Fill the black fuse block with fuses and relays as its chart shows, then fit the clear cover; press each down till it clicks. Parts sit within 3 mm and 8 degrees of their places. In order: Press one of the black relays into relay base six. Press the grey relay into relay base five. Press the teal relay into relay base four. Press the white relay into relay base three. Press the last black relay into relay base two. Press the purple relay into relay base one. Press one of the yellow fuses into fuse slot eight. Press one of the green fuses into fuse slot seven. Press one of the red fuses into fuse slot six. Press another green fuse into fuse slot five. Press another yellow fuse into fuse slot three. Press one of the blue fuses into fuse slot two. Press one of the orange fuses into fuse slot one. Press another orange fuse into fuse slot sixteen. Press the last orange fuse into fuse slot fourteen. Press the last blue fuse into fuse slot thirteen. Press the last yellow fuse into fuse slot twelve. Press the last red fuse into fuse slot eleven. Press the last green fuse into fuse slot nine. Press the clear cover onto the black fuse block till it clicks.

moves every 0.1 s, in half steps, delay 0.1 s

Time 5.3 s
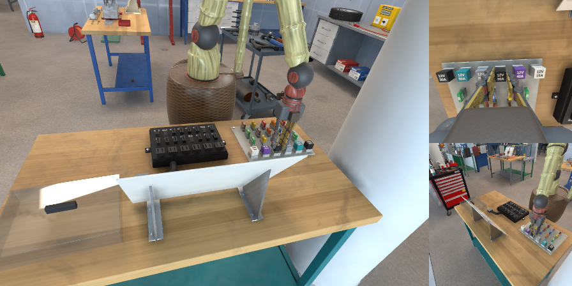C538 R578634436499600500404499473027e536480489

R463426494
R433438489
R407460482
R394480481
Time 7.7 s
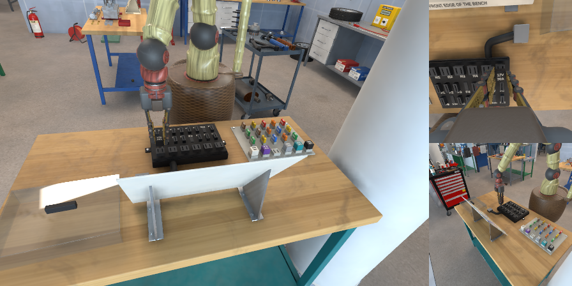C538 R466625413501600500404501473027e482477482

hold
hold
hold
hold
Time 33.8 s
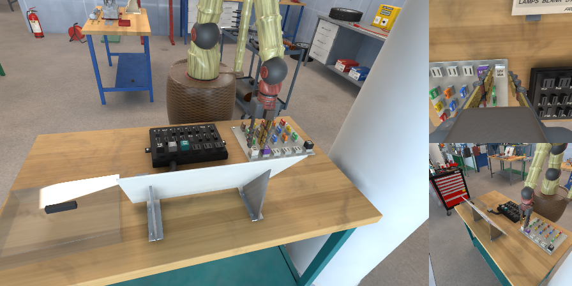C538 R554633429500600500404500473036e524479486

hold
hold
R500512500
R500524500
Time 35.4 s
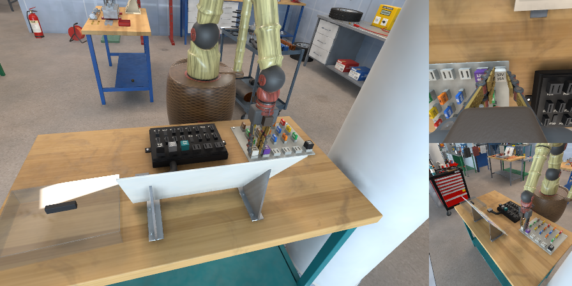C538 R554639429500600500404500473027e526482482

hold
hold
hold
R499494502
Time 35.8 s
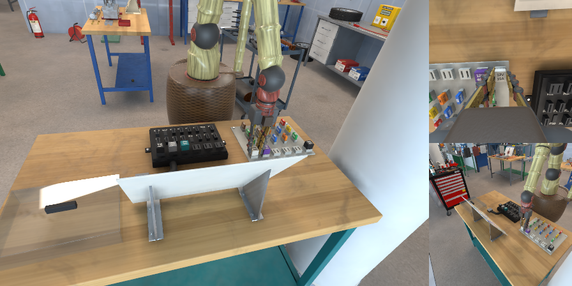C538 R554639429500600500404500473027e526482482

R499480502
R496460502
R493438502
R487424499
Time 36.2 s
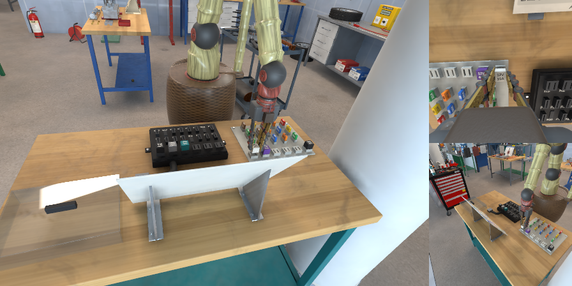C538 R554632429500600500404500473027e523478487

R459426498
R427440495
R402462491
R389482487
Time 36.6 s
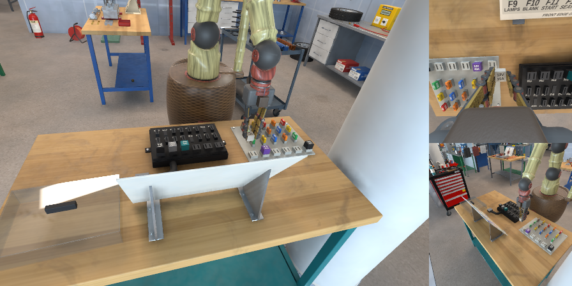C538 R541619428501600500404501473027e514471493

R384494486
R383498488
R383500491
R384502489
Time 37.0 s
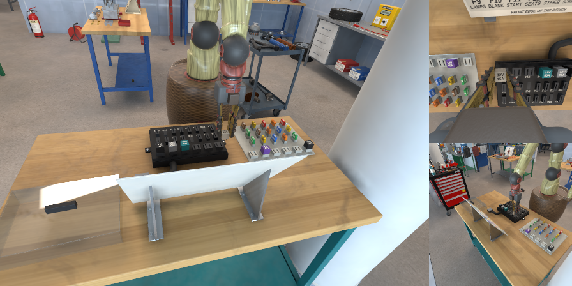C538 R517619424501600500404502473027e504470493

R396510491
R414518491
R446526495
R473528498
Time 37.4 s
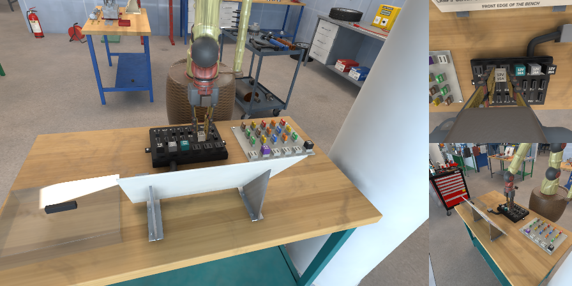C538 R499623422501600500404501473027e497472490

R492518501
R499504502
hold
hold
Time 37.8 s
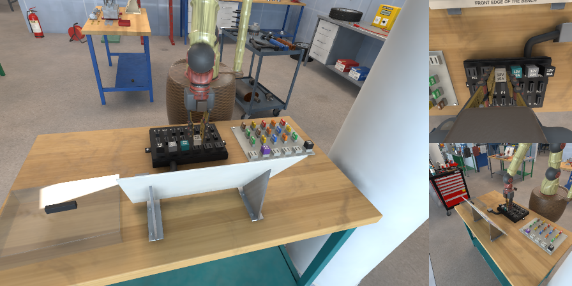C538 R498625422500600500404500473027e497473488

hold
hold
R499504502
R499508502
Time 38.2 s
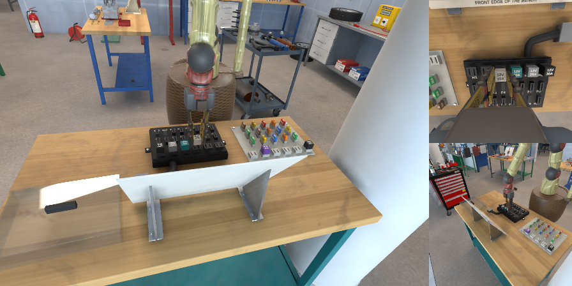C538 R498626422500600500404500473027e497473488

R497512503
R499512502
R499516502
R499522502
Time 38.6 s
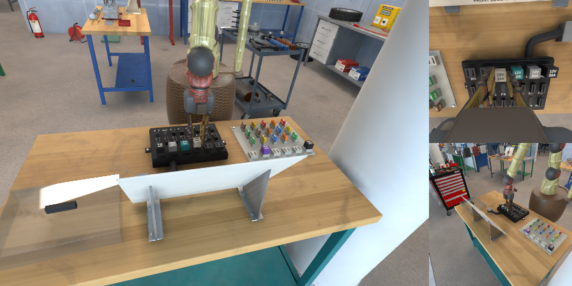C538 R498628422500600500404500473027e497475486

R500528503
R499532504
R499532504
hold
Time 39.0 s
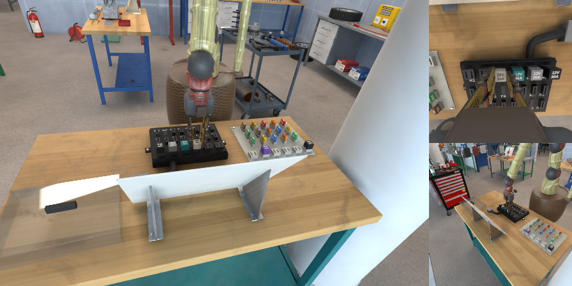C538 R498630422500600500404500473027e497476484

hold
R499510502
R499500502500500500510
R499496502500500500505
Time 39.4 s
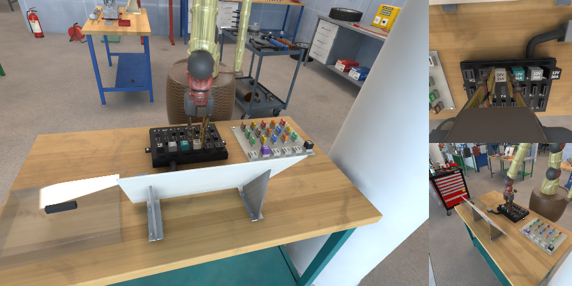C538 R498630422500600500404500473027e497476484

hold
hold
hold
hold
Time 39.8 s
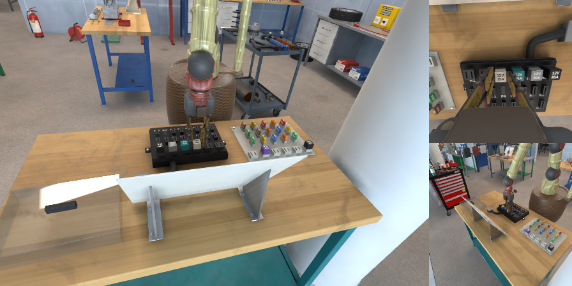C538 R498630422500600500404500473033e497476485

R497494503
R500480503
R505466504500500500504
R526460507
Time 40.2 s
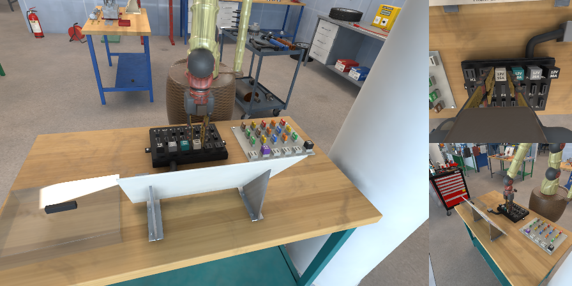C538 R499627422500600500404500473032e497474487

R552466514
R580478517
R598492519
R606500521
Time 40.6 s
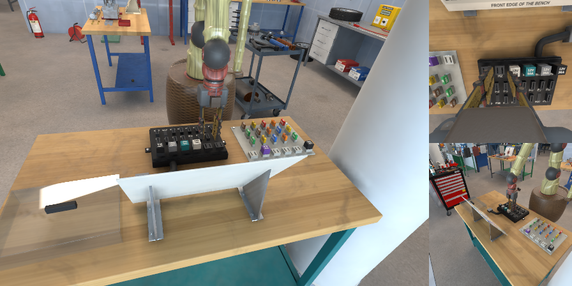C538 R514622425499600500404499473036e503471492

R605500523
R605500523
R605500523
R605500523
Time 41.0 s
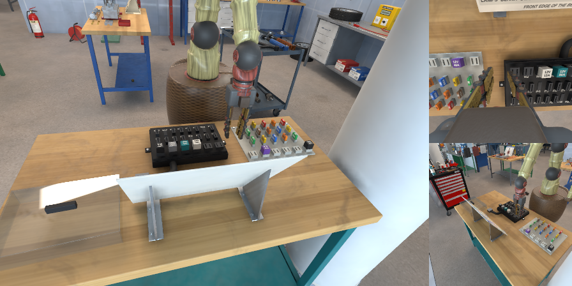C538 R537623430499600500404499473036e513472493

R605500523
R605500523
R606500521
R605500523
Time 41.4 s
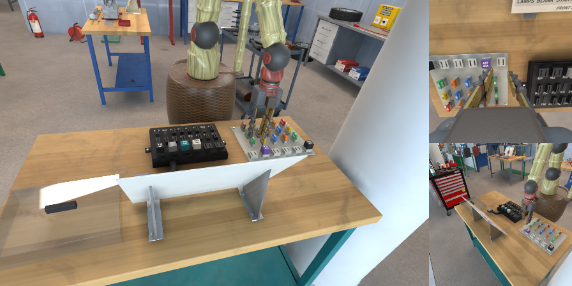C538 R559624435498600500404498473036e524474494

R605500520
R603500522
R605500523
R606500521
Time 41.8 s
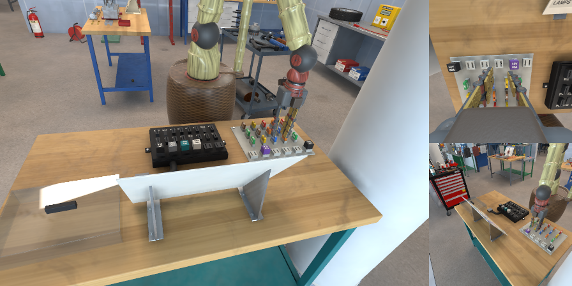C538 R582624439498600500404498473036e535478494

R606500521
R603504522
R599508521
R585520519
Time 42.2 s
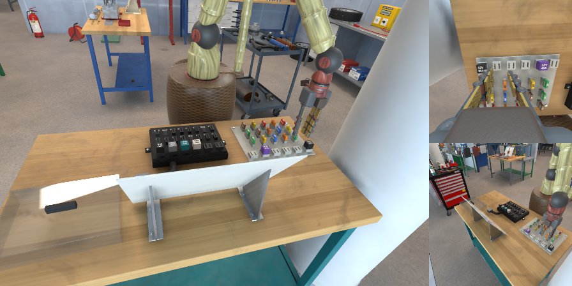C538 R604626444498600500404498473036e547483494

R565530514
R536534508
R516528503
R502514501
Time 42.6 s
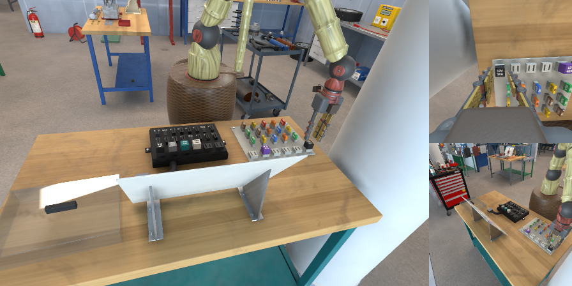C538 R614633446498600500404499473036e554489493

hold
R497496500500500497500
hold
hold
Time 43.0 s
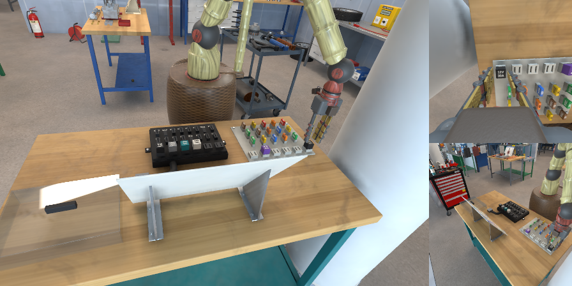C538 R614633446500600500404500473036e554489492

R497510503
R496524505
R496526505
R499518502
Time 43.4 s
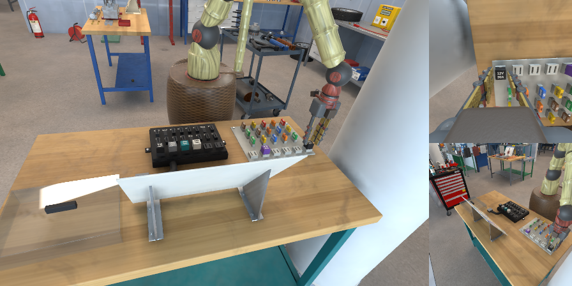C538 R614638446500600500404500473036e556491491

R497508500
R496500502
hold
R497496503500500500464
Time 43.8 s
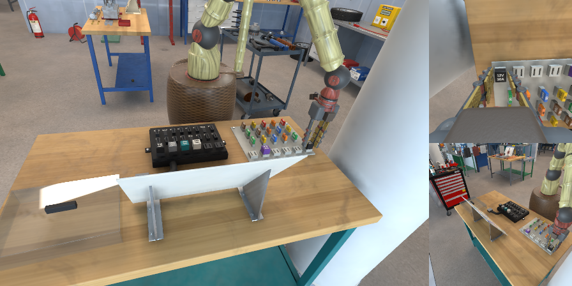C538 R614639446500600500404500473036e556492491

hold
hold
Re511498494
hold
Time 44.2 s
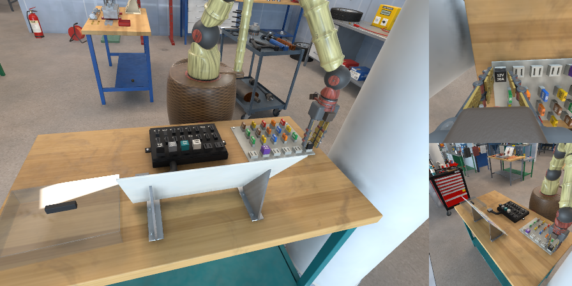C538 R614639446500600500404500473033e557492491

hold
hold
hold
hold
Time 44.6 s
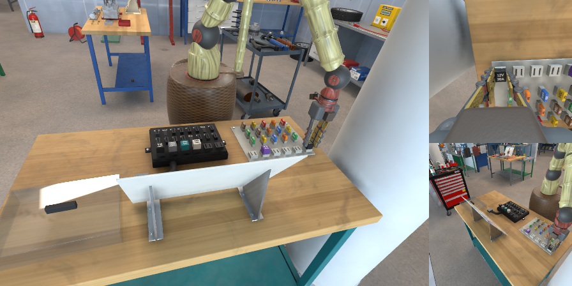C538 R614639446500600500404500473027e557492490

hold
R499494502
R499480502
R499462502
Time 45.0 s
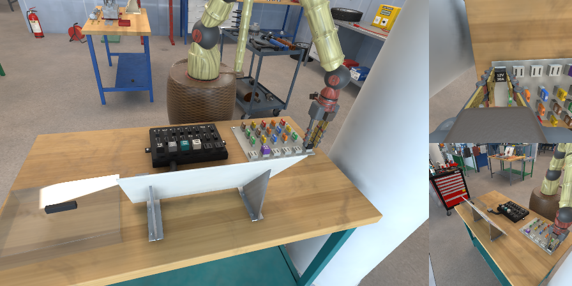C538 R614638446500600500404500473027e556491491

R496442502
R489430501
R469426496
R443434492500500500500
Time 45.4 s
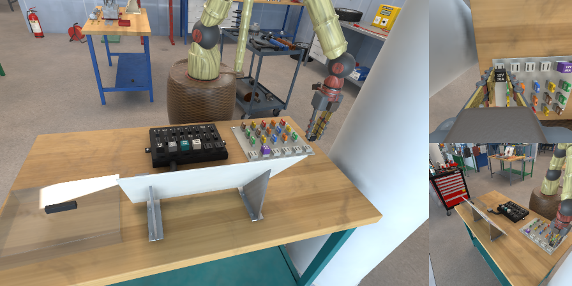C538 R611625445500600500404500473027e550484495

R417454486
R400476481
R394490481
R393496483
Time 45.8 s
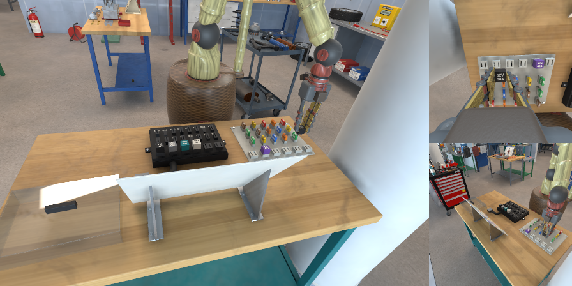C538 R592619441501600500404501473027e537476496

R393498483
R391498482
R391498482
R391498482
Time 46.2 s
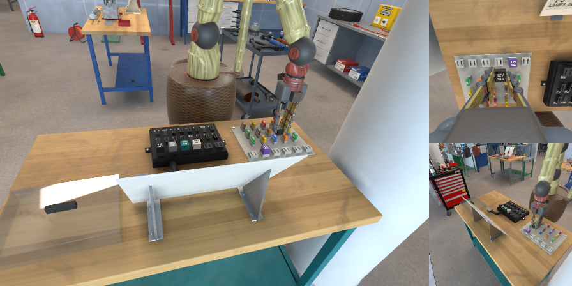C538 R570619437501600500404501473027e526473496

R391498482
R392496480
R393498483
R391498482
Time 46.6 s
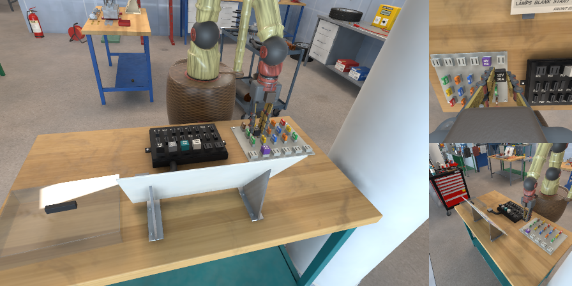C538 R547619433501600500404502473027e516471496

R391498482499500504500
R392498480
R394500481
R395502483
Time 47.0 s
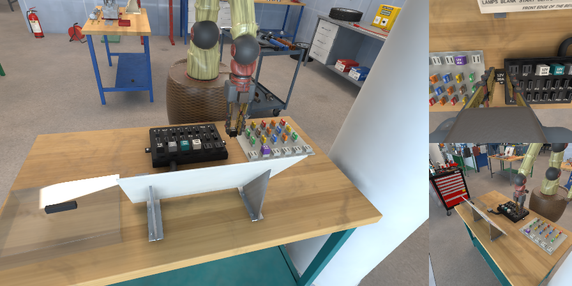C538 R525619428501600500404501473027e507470495

R408510483
R426518488
R454526492
R477524496
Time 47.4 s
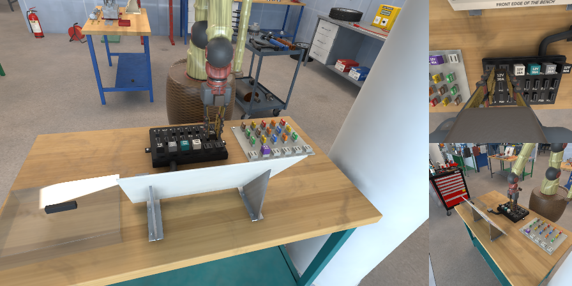C538 R509623425501600500404501473027e501471492

R493516499
hold
hold
hold
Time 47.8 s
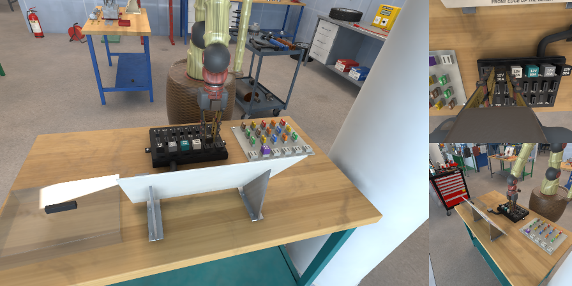C538 R509625425500600500404500473027e501473490

R499502502
R499508502
R499512502
R497512500
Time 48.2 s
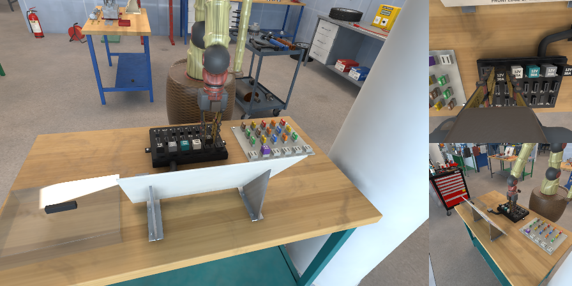C538 R509627425500600500404500473027e502474489

R496514502
R497520503
R497528503
R499530504
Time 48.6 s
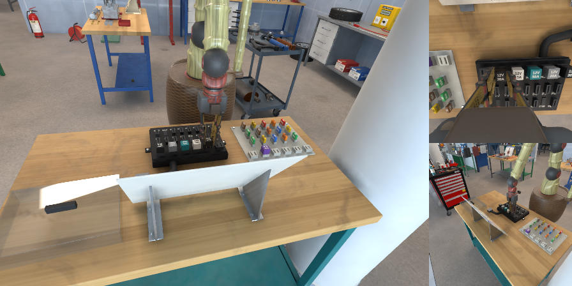C538 R509630425500600500404500473027e502475486

R499530504
hold
hold
R497508503
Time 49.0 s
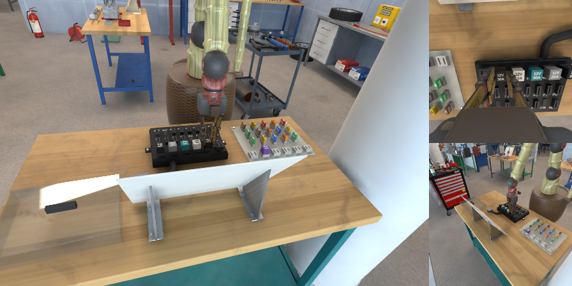C538 R509631425500600500404500473027e502476485

R497498503500498500510
R497496503500498500505
hold
hold
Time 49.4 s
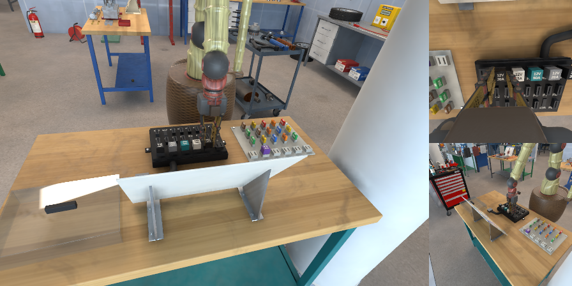C538 R509631425500600500404500473027e502475486

hold
hold
R499494502
R499480502
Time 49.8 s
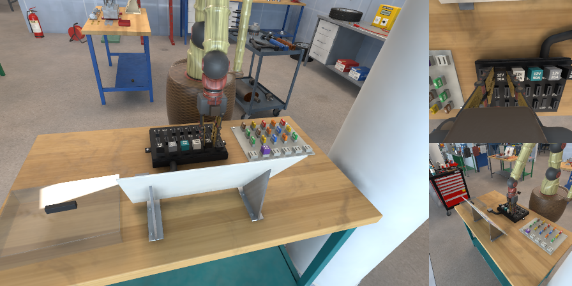C538 R509630425500600500404500473032e502475487

R503466503500500500504
R522462506
R547466510
R576478511
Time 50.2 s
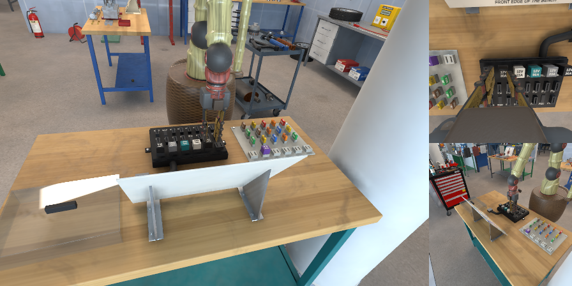C538 R514624426500600500404500473032e503472492

R593492512
R602500515
R603502513
R603502513500502497500
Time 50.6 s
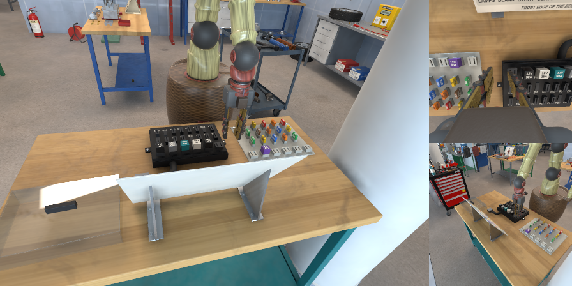C538 R535623428498600500404499473036e513472492

R602504515
R600508516
R596512515
R580522512
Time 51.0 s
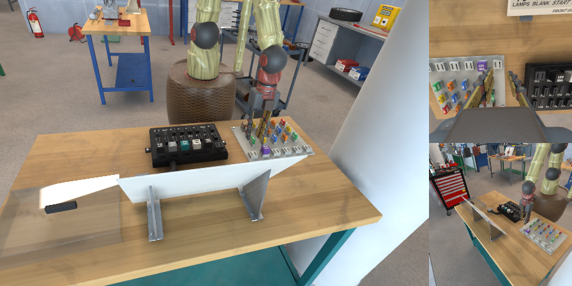C538 R556625431498600500404498473036e523475491

R562532509
R536534505
R513528503
R502514501
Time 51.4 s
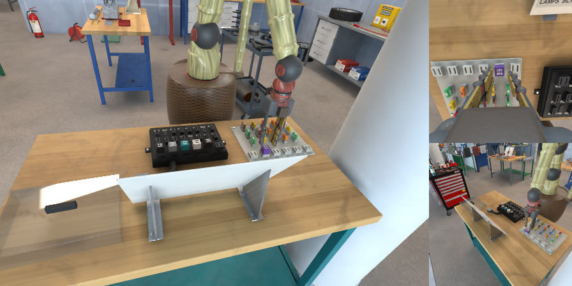C538 R566632433499600500404499473036e529480488

hold
hold
hold
R499512502
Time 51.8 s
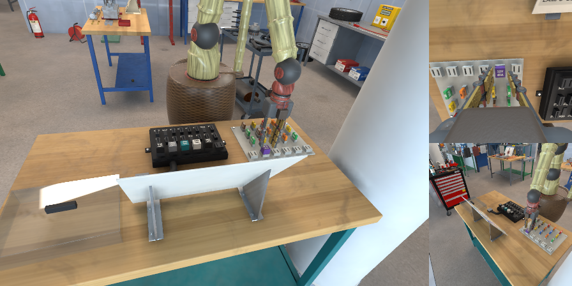C538 R566633433499600500404500473036e530480487

R500524500
R499526502
R499518502
R497510503
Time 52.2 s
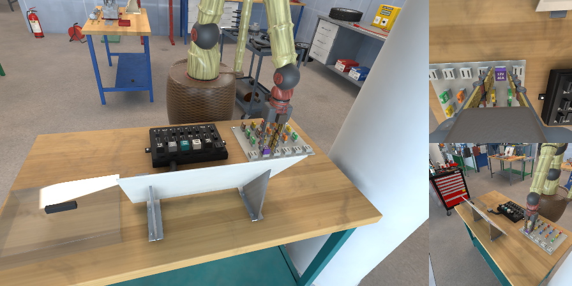C538 R566639432499600500404499473036e532483484

hold
hold
R497496500498500499464
hold
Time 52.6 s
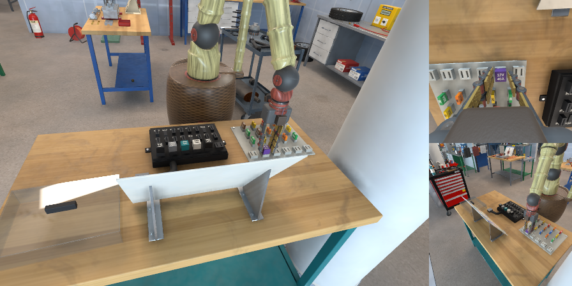C538 R566639432500600500404500473036e532484484

R497496503
hold
hold
hold
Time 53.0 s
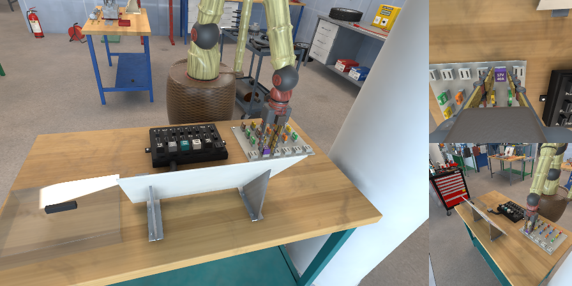C538 R566639433500600499404500473028e531483484

hold
hold
hold
hold
